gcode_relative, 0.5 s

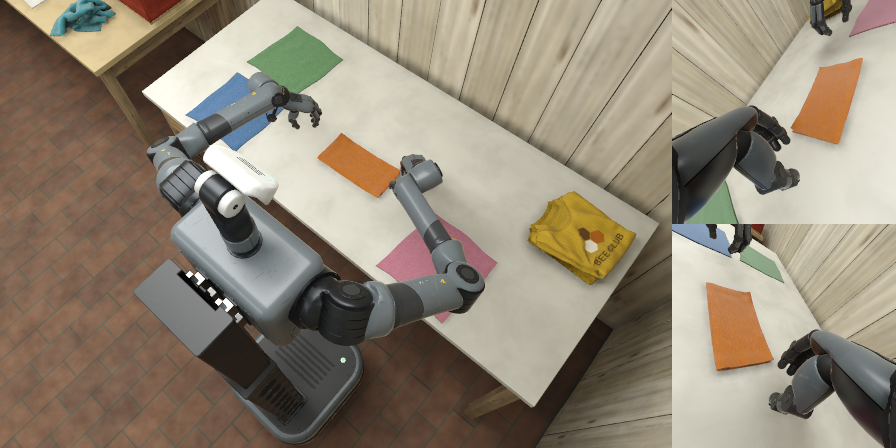R 611 -4 903, 0 1 -100, 69 72 1, 38, tips 16 20 123, 26 74 124, 6 74 125, -15 74 121. L 561 385 907, 1 -1 -100, -82 57 -1, 39, tips 17 -19 123, 26 -74 125, 6 -74 125, -15 -74 121. Base. Camera -95 -410 2230, 30 32 -90, 66 -75 -4

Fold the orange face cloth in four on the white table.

T1 G91 G1 X-5.0 Y-61.6 Z7.0 A0.0 B-0.2 C-5.9 S37.4
T2 G91 G1 X10.8 Y-24.3 Z-17.5 A-0.9 B-1.2 C-17.1 S43.1
T2 M100 (thumb) -0.1 1.8 0.0
T2 M100 (index) 0.1 -1.5 0.0
T2 M100 (middle) 0.0 -2.5 0.1
T2 M100 (ring) 0.0 -1.4 0.0
